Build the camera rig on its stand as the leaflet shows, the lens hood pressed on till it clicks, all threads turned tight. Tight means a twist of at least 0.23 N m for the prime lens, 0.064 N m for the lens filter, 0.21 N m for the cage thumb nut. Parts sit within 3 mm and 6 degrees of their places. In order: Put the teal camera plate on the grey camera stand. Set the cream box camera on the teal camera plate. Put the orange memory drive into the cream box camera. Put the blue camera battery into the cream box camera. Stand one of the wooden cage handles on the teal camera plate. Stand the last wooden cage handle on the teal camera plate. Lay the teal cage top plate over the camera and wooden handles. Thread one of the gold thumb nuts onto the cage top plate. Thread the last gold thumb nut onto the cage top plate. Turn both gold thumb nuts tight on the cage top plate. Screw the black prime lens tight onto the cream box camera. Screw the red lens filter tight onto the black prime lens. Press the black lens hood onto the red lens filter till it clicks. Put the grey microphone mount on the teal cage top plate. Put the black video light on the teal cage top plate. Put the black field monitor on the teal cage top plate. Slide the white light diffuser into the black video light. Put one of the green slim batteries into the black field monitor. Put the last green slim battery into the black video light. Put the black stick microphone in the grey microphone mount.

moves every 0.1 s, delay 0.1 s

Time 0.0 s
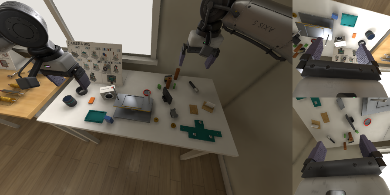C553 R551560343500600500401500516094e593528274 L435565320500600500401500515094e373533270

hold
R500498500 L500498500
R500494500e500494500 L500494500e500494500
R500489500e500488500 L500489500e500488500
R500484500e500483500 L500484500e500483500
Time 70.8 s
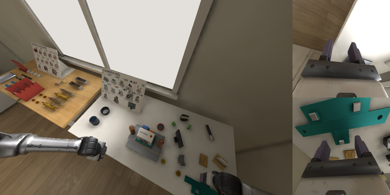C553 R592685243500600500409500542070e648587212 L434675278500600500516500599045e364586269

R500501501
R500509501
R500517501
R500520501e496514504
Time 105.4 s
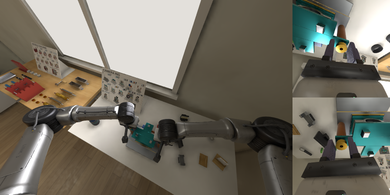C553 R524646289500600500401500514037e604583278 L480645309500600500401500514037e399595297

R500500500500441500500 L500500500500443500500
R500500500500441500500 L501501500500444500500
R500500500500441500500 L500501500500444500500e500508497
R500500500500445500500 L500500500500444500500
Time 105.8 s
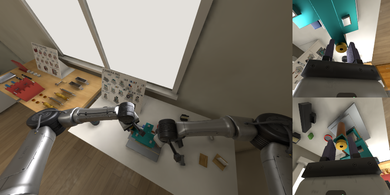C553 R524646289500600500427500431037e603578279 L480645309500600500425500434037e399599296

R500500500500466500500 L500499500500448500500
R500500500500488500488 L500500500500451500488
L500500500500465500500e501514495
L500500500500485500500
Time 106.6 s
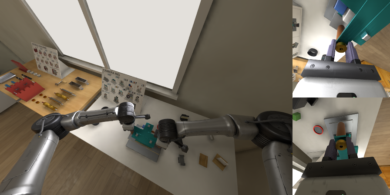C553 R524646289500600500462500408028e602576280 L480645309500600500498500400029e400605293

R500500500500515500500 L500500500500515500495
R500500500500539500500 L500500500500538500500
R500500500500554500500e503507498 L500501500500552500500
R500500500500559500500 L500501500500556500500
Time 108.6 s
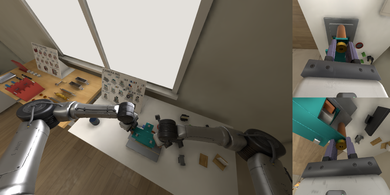C553 R524646289500600500594500533027e605599273 L480645309500600500563500578029e400587299

R500500500500559500500 L501501499500557500500
R500500500500559501500 L501501499500556500500
R500500500500559501500 L501501499500556500500
R500500500500559500500e497514495 L501501499500557500500e502491502
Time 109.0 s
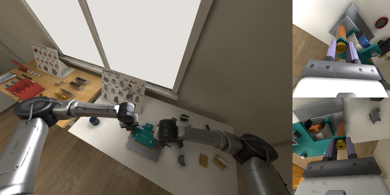C553 R524646289500600500585500447027e604606271 L480646309500600500600500503029e400584300

R500500500500559500500 L500501499500557500500
R500500500500559500500 L500501499500557500500
R500500500500543500500 L500501499500556500500
R500500500500519500500 L500501500500556500500
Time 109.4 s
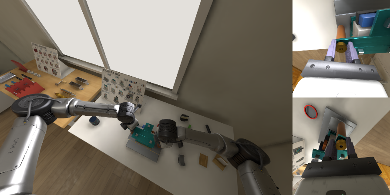C553 R524646289500600500514500401027e602613268 L480646309500600500568500426029e401581301

R500500500500505500500 L500501500500542500500e503492502
L500501500500519500500
hold
hold
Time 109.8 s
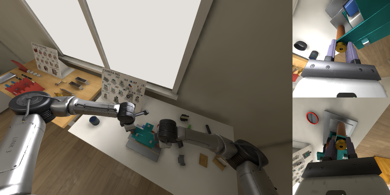C553 R524646289500600500505500400027e602615267 L480646309500600500525500403029e401578302

R500500500500500500510 L500501500500499500510
L500501500500499500508
hold
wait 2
L500499500
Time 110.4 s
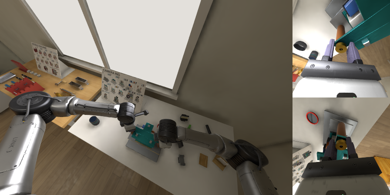C553 R524646289500600500505500400033e602615267 L480646309500600500525500403037e401578302

R500500500500494500500 L500499500500495500500
R500500500500472500500 L500499500500474500500
R500500500500451500500 L500500500500453500500
R500500500500443500500e505480508 L500501500500445500500
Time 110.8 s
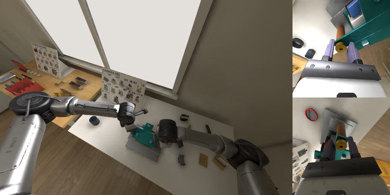C553 R524646289500600500523500403037e602613268 L480646309500600500541500409037e401579301

R500500500500441500500 L500500500500444500500
R500499500500441500500 L500500500500444500500
R500500500500441500500 L500500500500444500500
R500500500500441500500 L500500500500443500500e500505499
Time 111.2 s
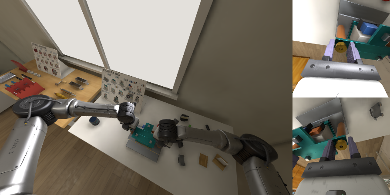C553 R524646289500600500590500456037e604605271 L480646309500600500596500470037e400583300

R500500500500441500500 L500500500500443500500
R500500500500441500500 L500500500500444500500
R500500500500441500500 L500500500500444500500
R500499500500441500500 L500501500500443500500
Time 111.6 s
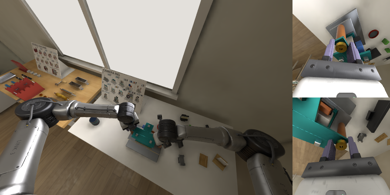C553 R524646289500600500585500553037e605598274 L480646309500600500579500561037e400587299

R500499500500441500500 L500500500500443500500e499507498
R500500500500440500500 L500500500500444500500
R500500500500441500500 L500500500500444500500
R500500500500441500500e499484505 L500501500499444500500
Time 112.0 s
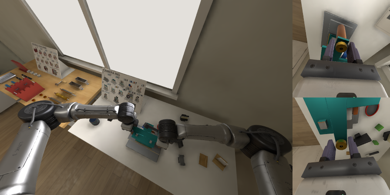C553 R524646289500600500522500597037e605593275 L480646309500600501516499599037e400590299

R500500500500441500500 L500500500500444500500e500507498
R500500501500441500500 L500500500500443500500
R500500500500441500500 L500500500500443500500
R500500500500441500500 L500500500500444500500e500508498
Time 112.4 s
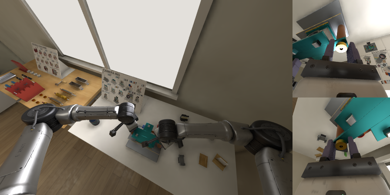C553 R524646289500600500438500578037e604587277 L480646309500600500435500576037e399594297

R500499500500441500500 L500500500500444500500
R500500500500441500500 L500500500500444500500
R500500500500441500500 L500500499500444500500
R500500500500441500500 L500500499500444500500e500509497
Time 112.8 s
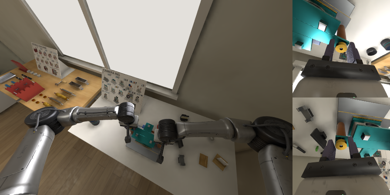C553 R524646289499600500400499500037e604582278 L480646309500600500400500501037e399598296

R500500500500441500500e496485504 L500500500500443500500
R500500500500441500500 L500500501500443500500
R500499500500446500500 L500500500500444500500
R500500500500468500500 L500500500500444500500e501511495
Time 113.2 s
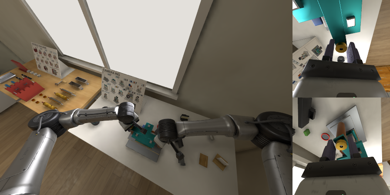C553 R524645289500600500437499422037e603576280 L480645309500600500434500425037e400602295

R500500500500490500487 L500500500500449500488
L500501500501469500500
hold
hold
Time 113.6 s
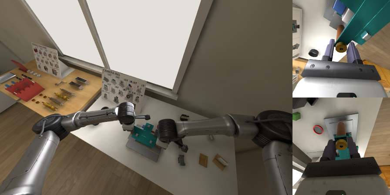C553 R524646289500600500462499408031e602575280 L480646309500600500497500400037e400607293

hold
hold
hold
hold
R500500500501505500500 L501499500500505500495
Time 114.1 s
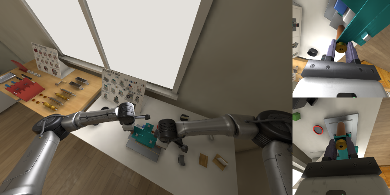C553 R524646289500600500462499408029e602575280 L480646309500600501497501400029e400607293

R500500500501527500500 L501499500500526500500e499492503
R500500500500549500500 L501499500500547500500
R500500500500558500500 L500500500499555500500
R500500500500559500500 L500500500499556500500
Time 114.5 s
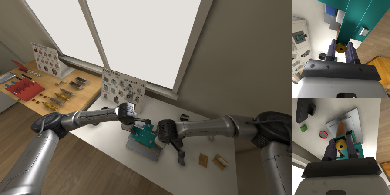C553 R524646289500600500429500429029e603578279 L480646309500600501461501408028e400604294

R500500500499559500500 L500500500500556500500e498487505
R500500500499559500500 L500500501500556500500
R500500500500559500500e503510497 L500500501500556500500
R500500500500559500500 L500500501500556500500
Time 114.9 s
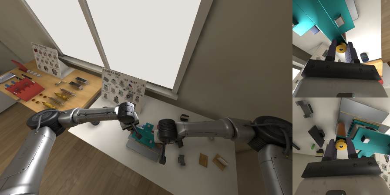C553 R524646289500600500401500511029e604583278 L480646309500600500405500469028e399599296

R500500500500559500500 L500500501500557500500
R500500500500559500500 L501500501500557500500
R500500500500559500500e502510497 L501500501501557500500e500489504
R500500500500559500500 L501500501500556500500
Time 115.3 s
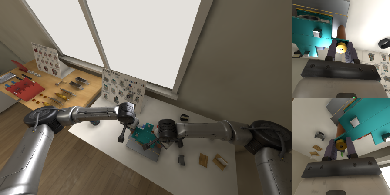C553 R524646289500600500446500584029e605588277 L480646309500600500414500552028e399595297

R500500500500560500500 L501500501500556500500
R500500500500560500500 L501500500500557499500
R500500500500559500500 L502500500500557499500e501489503
R500500500500559500500 L502500500500556500500
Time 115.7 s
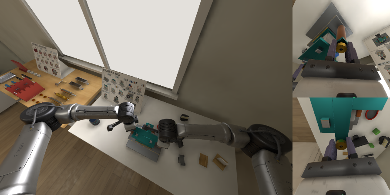C553 R524646289500600500533500594029e605593275 L479646309500600500483500599028e399591298

R500500500500559500500 L502500500500556500500
R500500500500559500500 L501500500500557500500
R500500500500559500500e499513496 L501500499500557500500
R500500500500559500500 L501500499500556500500
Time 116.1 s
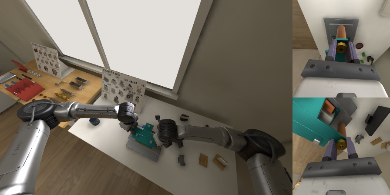C553 R524646289500600500594500533029e605600273 L479646309500600500563500577028e400587299

R500500500500559500500 L501500499500557500500e502489503
R500500500500559500500 L501500499500557500500
R500500500500559500500 L501500499500556500500
R500500500500559500500 L500500499500556500500
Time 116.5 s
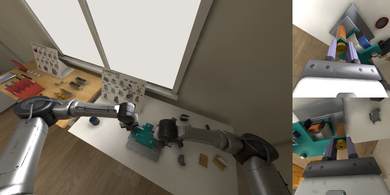C553 R524646289500600500585500447029e604606270 L480646309500600500600500503028e401583300

R500500500500559500500 L500500499500557500500
R500500500500554500500e496513494 L500500499500557500500
R500500500500532500500 L500500499500557500500
R500500500500511500500 L500500499500551500500
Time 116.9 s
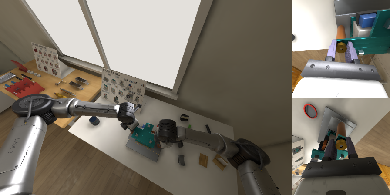C553 R524646289500600500515500401029e602614268 L480646309500600500568500426028e401581301

L499500499500530500500
L499500500500510500500
Le502496501
hold
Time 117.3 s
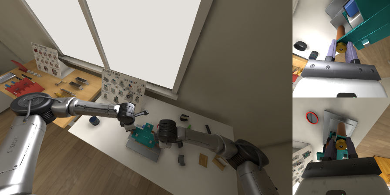C553 R524646289500600500505500400029e602614267 L480646309500600500525500403028e401579301

hold
R500500500500500500510 L499500500500500500510
R500500500500500500508
hold
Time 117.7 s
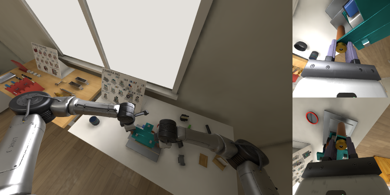C553 R524646289500600500505500400029e602614267 L480646309500600500525500403028e401578301

L499500500500499501500
hold
hold
R500500500500494500500 L501500500500495500500
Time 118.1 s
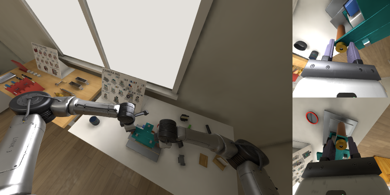C553 R524646289500600500505500400037e602614267 L480646309500600500525500403038e402578302

R500500500500472500500 L501500500500474500500
R500500500500451500500 L500500500500453499500
R500500500500443500500 L500500500500445499500
R500500500500441500500 L500500500500444500500
